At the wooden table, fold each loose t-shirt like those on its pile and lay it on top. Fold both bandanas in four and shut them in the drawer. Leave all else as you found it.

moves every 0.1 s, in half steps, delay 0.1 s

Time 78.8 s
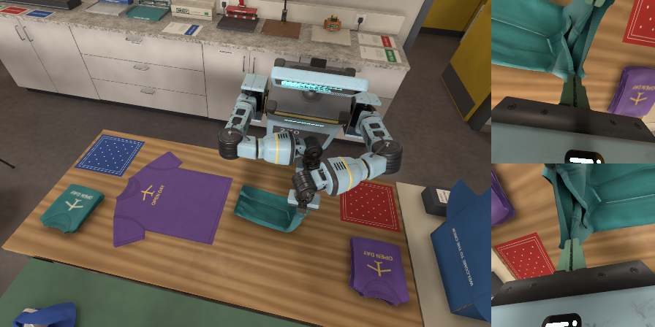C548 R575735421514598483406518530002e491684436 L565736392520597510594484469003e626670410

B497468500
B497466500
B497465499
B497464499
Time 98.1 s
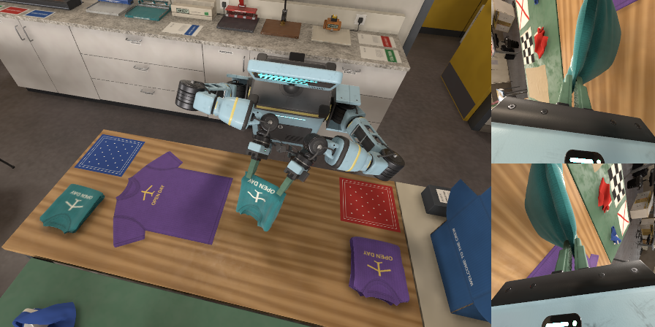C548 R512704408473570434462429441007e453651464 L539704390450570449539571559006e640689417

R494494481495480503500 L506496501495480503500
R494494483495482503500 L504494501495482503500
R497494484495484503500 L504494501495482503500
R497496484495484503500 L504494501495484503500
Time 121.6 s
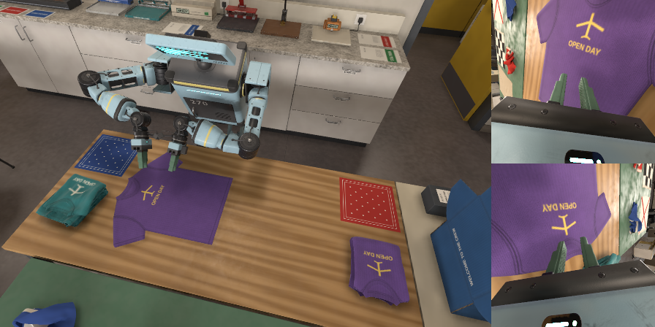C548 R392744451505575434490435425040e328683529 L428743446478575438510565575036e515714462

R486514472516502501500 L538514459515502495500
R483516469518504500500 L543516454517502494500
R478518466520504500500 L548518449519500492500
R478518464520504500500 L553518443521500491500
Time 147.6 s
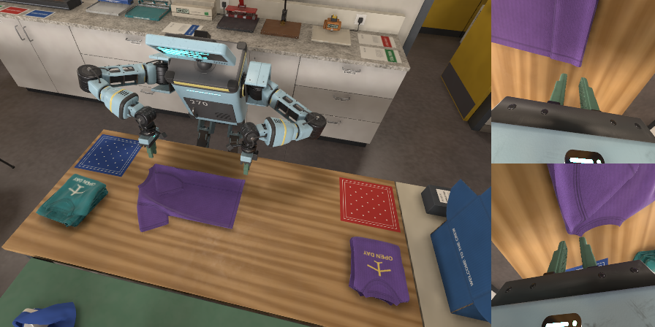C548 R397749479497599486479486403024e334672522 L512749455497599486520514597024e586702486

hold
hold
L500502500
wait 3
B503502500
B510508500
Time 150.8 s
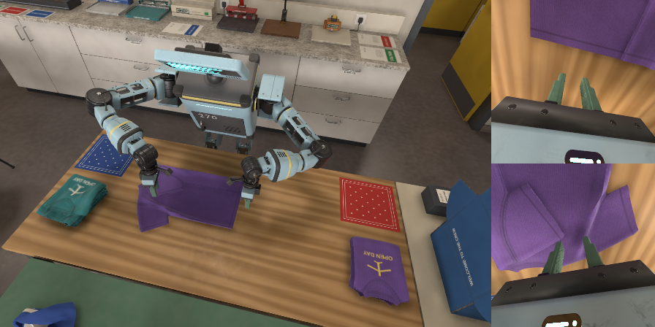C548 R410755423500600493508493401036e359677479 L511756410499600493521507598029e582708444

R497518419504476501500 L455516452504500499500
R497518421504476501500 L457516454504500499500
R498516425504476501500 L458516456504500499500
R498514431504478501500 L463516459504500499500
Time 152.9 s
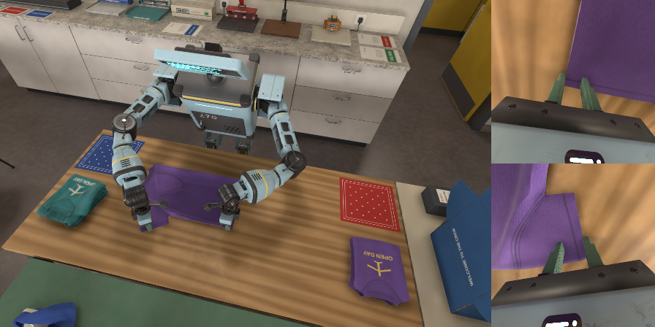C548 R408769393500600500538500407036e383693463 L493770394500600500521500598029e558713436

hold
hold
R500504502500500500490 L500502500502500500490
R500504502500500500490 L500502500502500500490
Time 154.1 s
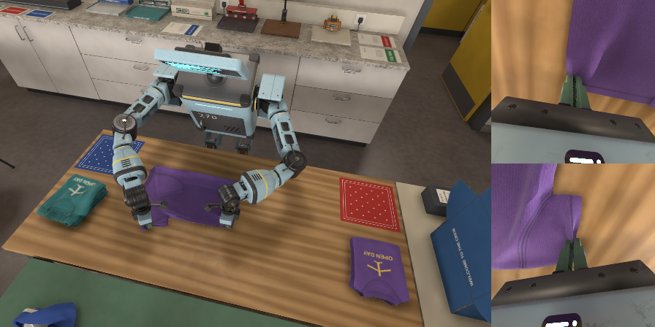C548 R409769393500600500538500407005e383693463 L494769394500600500521500598004e558713436

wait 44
R500488500498506500500 L500494500498500500500
R500472502496510501500 L500484500494500501500
R501460506494514501500e479466509 L500480502492500502500
R502458510494516501500e476464513 L501482504490500502500
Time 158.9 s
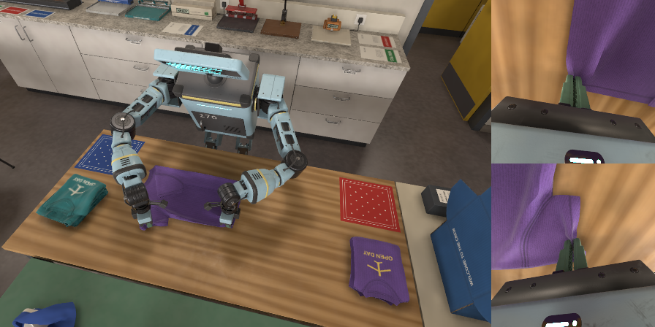C548 R409765393500600498533498406005e380689464 L494767394500600497521503598003e560712436

R503458516492518500500e472464514 L503482505488500503500
R504456520492520500500 L504480509488500503500
R506454527492520500500 L503480514488500503500
R508454537492522500500 L503482516488500503500
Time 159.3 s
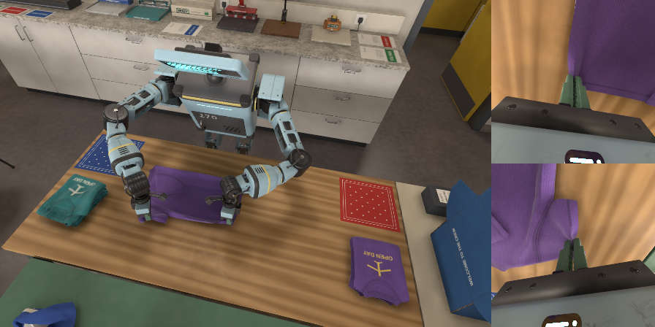C548 R410756397499600492519492402005e373681468 L494763396498599488521512597003e565711437

R510454545490524500500 L504482520486500503500
R511456551490524500500e464458532 L507482521486500503500
R513462559489524498500e465460536 L505484525484500503500
R516468564489526496500e467466536 L506486529484500503500
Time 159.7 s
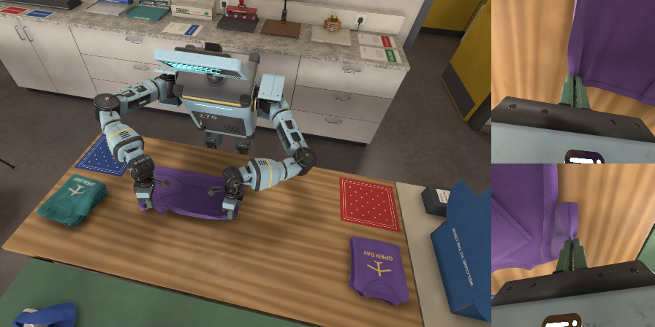C548 R412745408496599484501484401005e365672475 L495759400495597478520523595003e571710439

R515478572489526496500e471470535 L509490533486500503500
R516482574487526497500 L509490531484500503500
R518492576487526497500 L507494531484500503500
R518504574489526494500 L507500533484500503500
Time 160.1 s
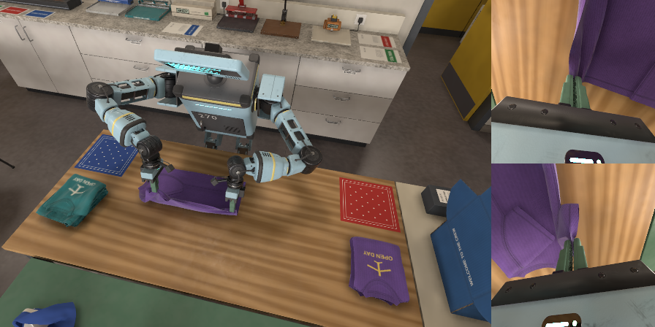C548 R415741424495597475481474405005e358667483 L497757408493594466520535592003e576711442

R515514570489526494500 L509504531484500503500
R515522568489526494500 L506506529484500503500
R515528562489526494500e493506504 L506510527484500503500
R514534554488524492500 L505514523486500503500
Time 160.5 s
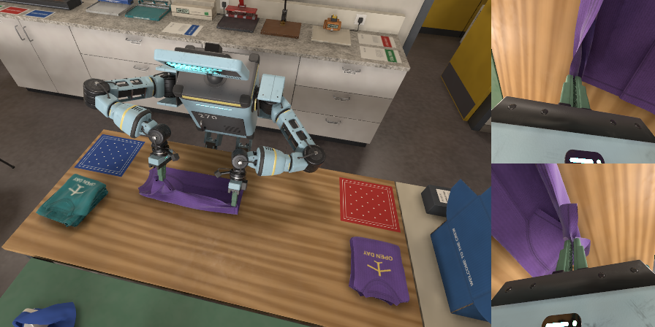C548 R419744440493594467462467414005e355668486 L498757414490589455518546587003e580714445

R512538545491522494500 L506516519486500503500
R508542537491522494500 L505516515486500503500
R506544529491520494500 L503516514488500503500
R505544523491518494500 L502516510488500503500e506508509
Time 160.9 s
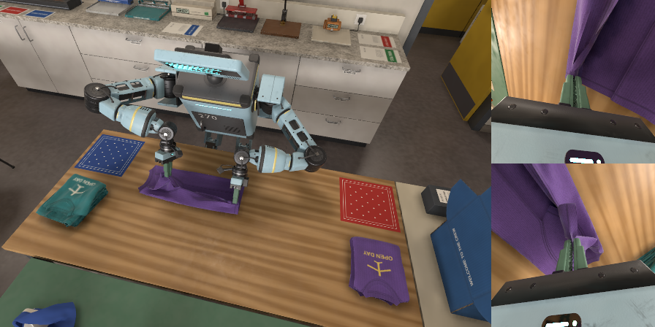C548 R421753449491592461446463424005e355675483 L499761419488583446517555581003e583717448

R504540518491516494500 L502516508488500503500
R503538512491514494500 L503516503490500502500
R502536508492512493500 L501514504492500502500
R503530503495512495500 L500512502492500502500
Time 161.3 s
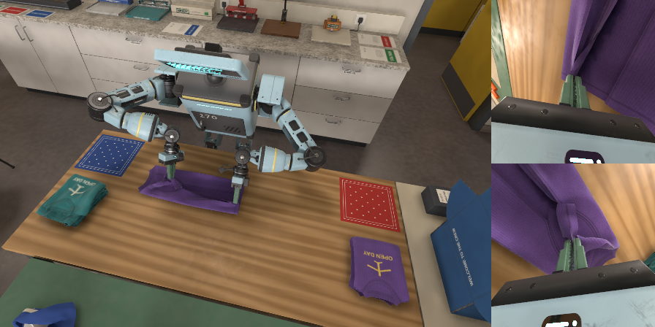C548 R422762453491589456436460434005e356684481 L500764420487578439516562577003e584719450

R500518502
R500506500498502500500 L500502500
hold
hold
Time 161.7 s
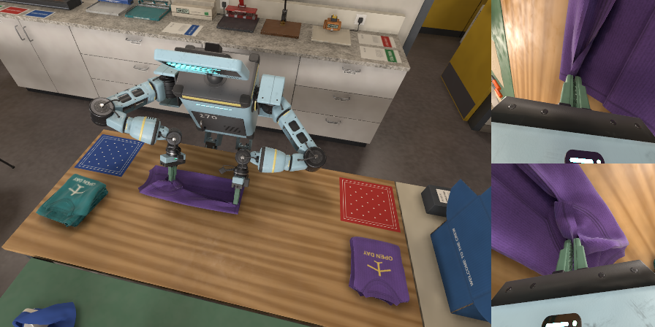C548 R422765453490588454433460438005e357686480 L500765420487577437516564575003e584720450

hold
R500498500502500500519 L500500500504500499519
R500496502504500499500 L500498502508500498500
R501496504508500498500 L501498506510500498500
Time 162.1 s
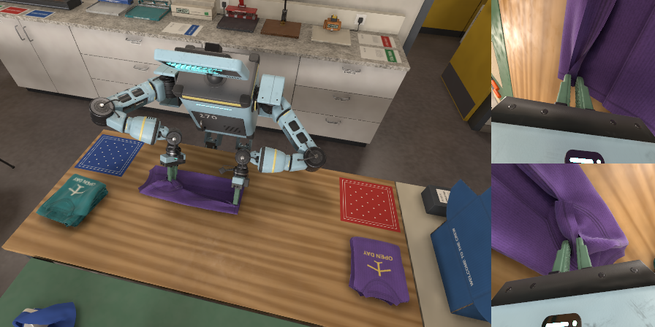C548 R422764453490589455433461437024e356686480 L500765421487579440516562577022e584720450

R504498507512500497500e498484500 L502500508512500497500
R505498513514500497500 L503500514514500497500
R506498519514500497500 L505500522516500497500
R507500525516500497500 L506502527518500496500
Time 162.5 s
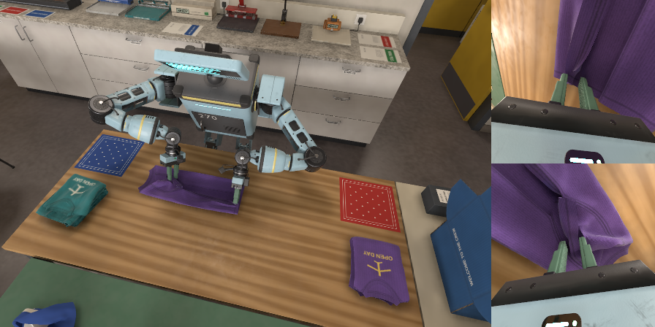C548 R423764456492593464432469434024e356683481 L500765424489585448517553583022e584719449

R508500529518500496500 L507502531520500496500
R506496529520498496500 L509498535522500495500
R500490527522496495500 L511494534523498495500
R481478516522492495500 L515480532523494495500e501478494
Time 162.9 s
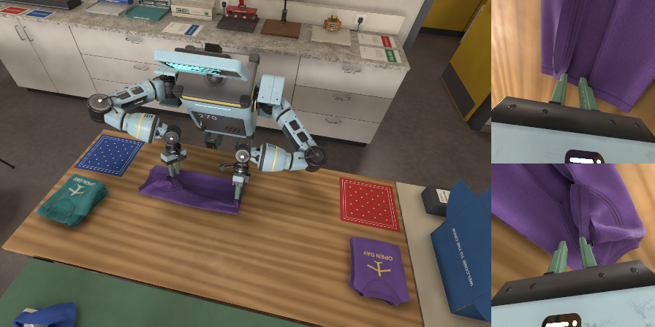C548 R424763462495597478432481429024e355682482 L502765431492592462518539590022e584717449

R462466506520488498500 L518466527524490497500
R453462500516486499500 L519460522524488499500
R454462497516484499500 L519460521524488497500
R458464495514486499500 L518462517520488498500
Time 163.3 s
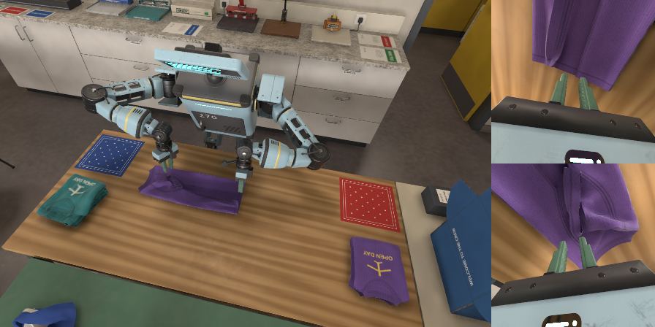C548 R415755463499600491440492421024e347676493 L506756437496598479511522597022e585712448

R460468494514488499500 L515466515518490498500
R466472495512490499500e487484527 L515472513516490499500
R473478498508492500500 L510476510514492499500
R485488499504494501500 L506486507
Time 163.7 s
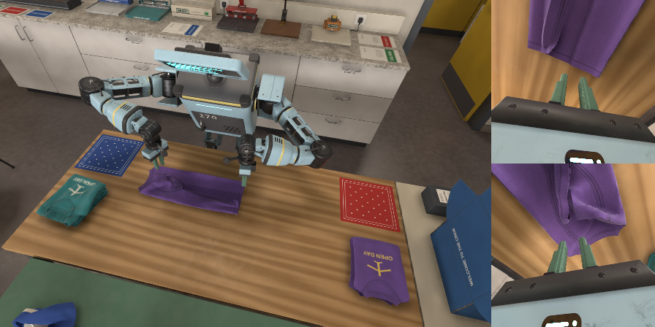C548 R408748462500600499446499416024e344673500 L509750439498600491504509599022e586708447

hold
L500500500
R500500500
hold
B498496500
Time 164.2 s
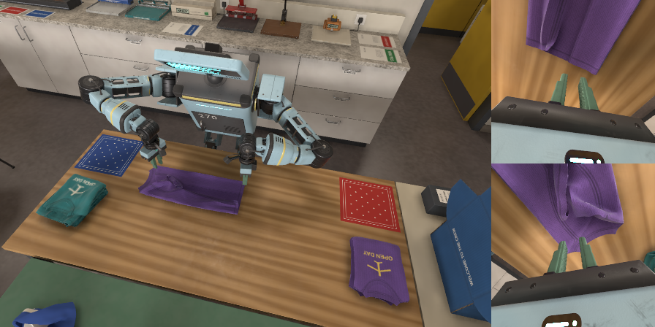C548 R407748461500600500447500415024e343673500 L510749440498600491504509600022e586708447

B495490500
B493483500
B490477500
B488472500
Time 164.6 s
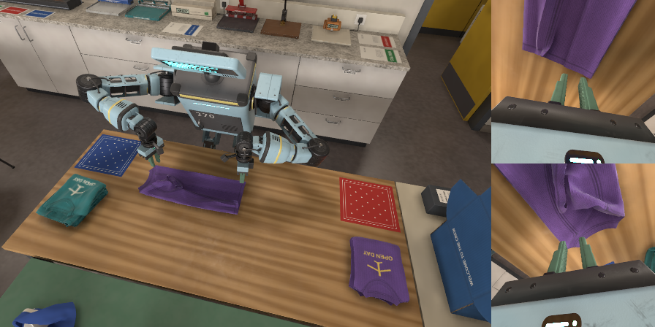C548 R401748466500600500447499415024e338673504 L504749444498600492504509600022e580708452

B487468500
B486467500
B486468500
B487470500
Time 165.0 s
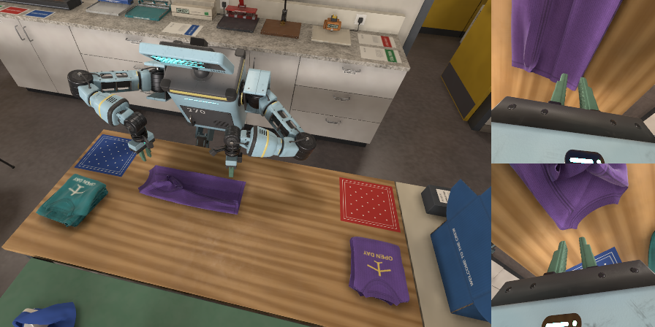C548 R388748475500600500447500415024e325673513 L491749453498600491504509600022e568708461

B489473500
B491477500
B493483500
B496490500
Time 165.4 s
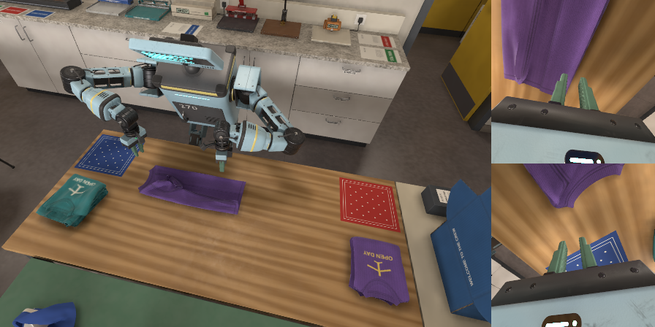C548 R379748481500600499447500415024e315673520 L481749459498600491504509600022e558708467

hold
hold
hold
hold
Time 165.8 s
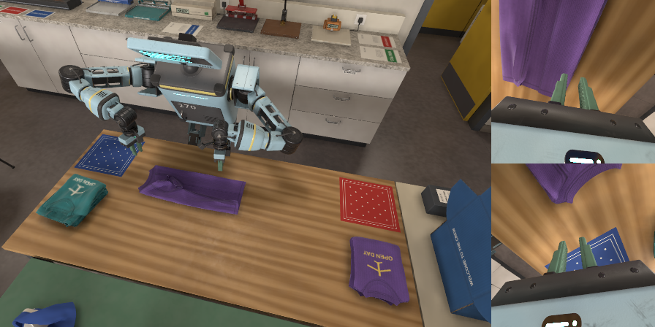C548 R379748481500600500447499415024e315673520 L481749459498600491504509600022e558708467

hold
R500500492500492500514 L488500501500494500516
R503500483502486500500 L478500501500490502500
R502500481502482498500 L472500502498488502500
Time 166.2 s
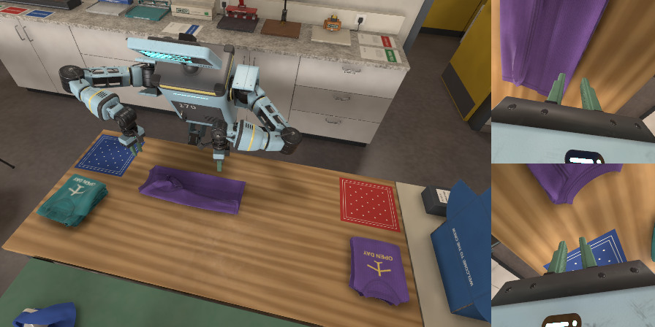C548 R379748480500600500452500412038e315673519 L478749460498600491500509600038e555709466

R502500479502480498500 L468500503498484502500
R503500477502478500500 L464500502500482502500e465496479
R502500473502476500500 L462500502500482502500e464484475
R502500471502474498500 L460500502498482502500e462492477
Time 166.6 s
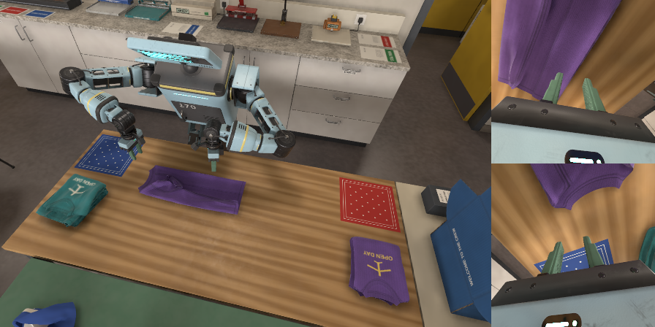C548 R379748474501600501467502405038e317673516 L471749460498600491487509599038e547708461

R502500471502472498500 L456500503498480502500e457500479
R504500469502470498500 L454498504499478504500e455492479
R505502466502468498500 L452500504501478504500e452484477
R505500464502468498500 L449500503501478504500e449490480
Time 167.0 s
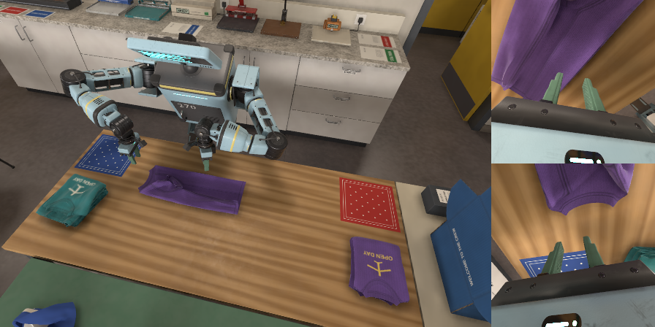C548 R380748467502600503490503401038e320674512 L461749461497599490471509595038e537706456

R503498465502466498500 L447500503498476502500
R503500465502466498500 L446500503498474502500
R504500462502464498500 L444500504499474504500e444490485
R504500460502464498500 L444500504499474504500e446474485
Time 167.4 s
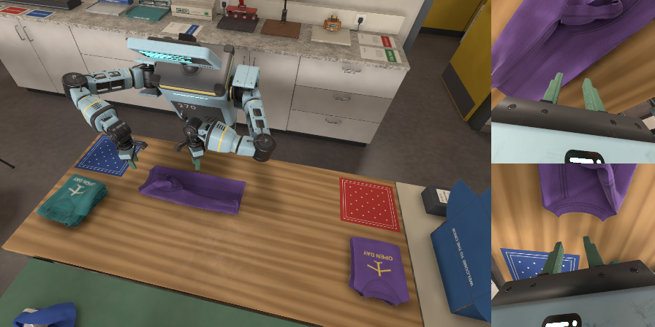C548 R380748459503600506517505402038e323675507 L448749462497599488453509588038e524706453

R504500462502464498500 L444500504499474504500
R504500462502462498500 L442502506499474504500
R502500461502462498500e525502472 L442504506499474504500
R502500461502464500500e525498474 L444508508501474504500
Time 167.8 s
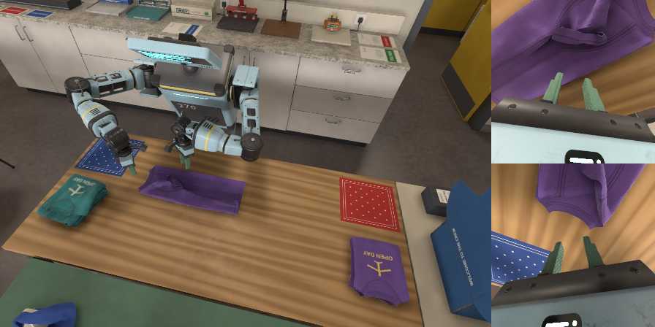C548 R381748450503600508544506410038e328676501 L436750463498599487436509576038e511705451

R504500460502464498500 L445510510501474504500
R507506466502464498500 L445512512499474504500
R508508472502464498500 L445514512499474504500
R510514478502464498500 L450516513501474504500
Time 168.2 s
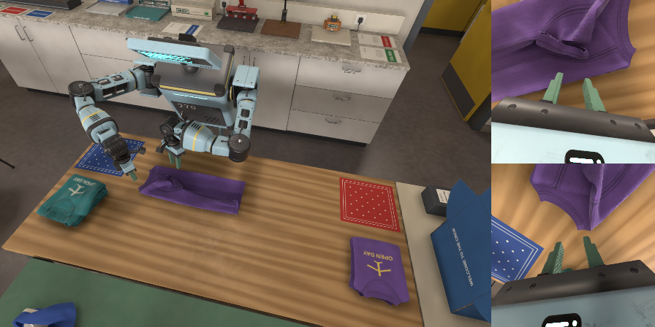C548 R383749443502599510567506426038e334678496 L423752465498599486421507561038e498708453

R510518481501466496500 L450516515501476506500
R514520487499468496500 L452518514501476506500
R514522491499470496500e514508489 L453516512501478504500
R515522493501470496500 L455516512500480502500
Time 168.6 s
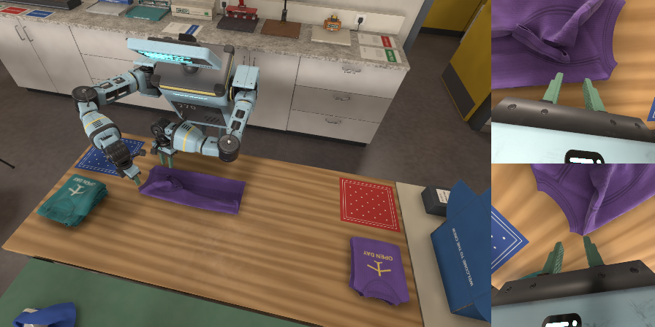C548 R385753440503599511584504445038e337681492 L413756468497599487411504546038e488711456

R513522493501472496500 L457516511501480504500
R513522495501474496500 L462514512501480504500
R511520496500476498500 L463510510501482504500
R511518496500476498500 L465512509500484502500e468500513
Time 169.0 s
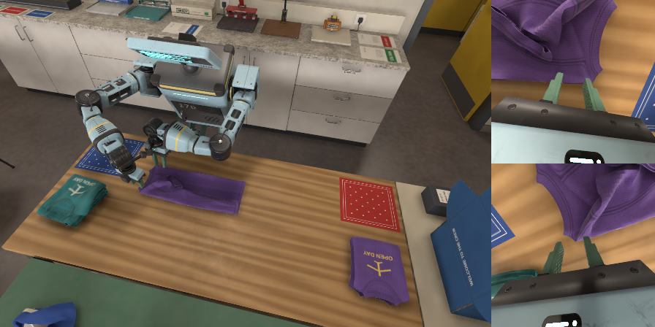C548 R388758439503599513593502464038e340685490 L404759470497599487405502532038e480713459

R511516494502478498500 L469512509500484502500
R509516496502482498500 L471508508498486502500
R507514496500484498500 L477508507498490502500
L486504503500494502500
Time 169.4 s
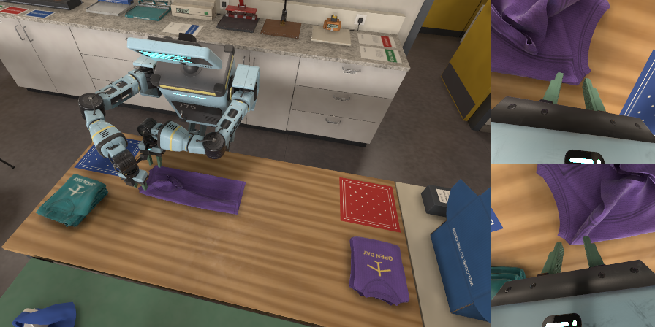C548 R390761437503599514598500478038e343687488 L398761472498599486402501522038e474714462

R502502500 L496502501
hold
hold
hold
hold
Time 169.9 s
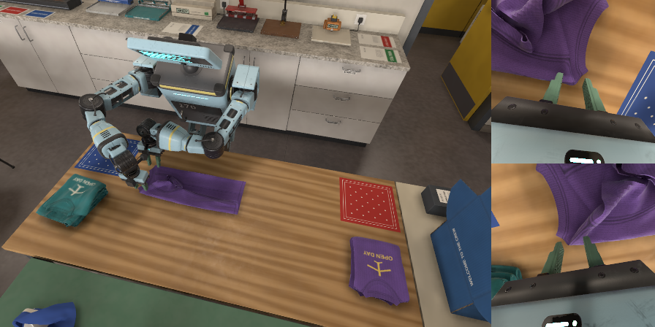C548 R390762437503599514598500479038e343688488 L397762472497599487402500521038e474714462

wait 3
R500508502 L500508500
R500518502 L500516502
R500526502 L500524502
R500526500 L500526502
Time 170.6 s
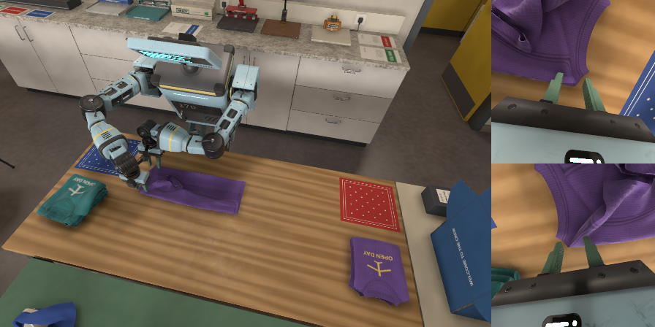C548 R390765438503599514598500479038e343690488 L397765472497599487402500521038e474716463

R500524500e502506500 L500524502
R500520502e502502500 L500520502
R500510500 L500512502
R498506500
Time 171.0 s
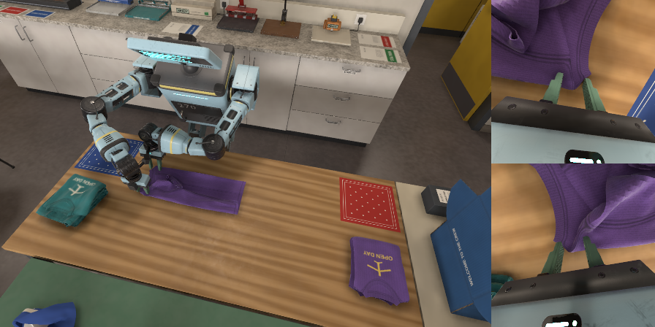C548 R391769438503599513598500479038e343690488 L397769473497599486402500521038e474718463

hold
hold
R500506500500500500490 L500502500500500500462
R500506500500500500490
R498506500502500502490
